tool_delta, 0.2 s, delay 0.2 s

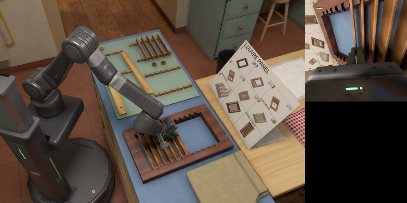R 107 1079 716, 59 77 26, -71 64 -29, 5. Base. Camera 2001, 0 76 65, 100 0 0

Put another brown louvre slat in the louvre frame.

R500500510500501500495 B500500500
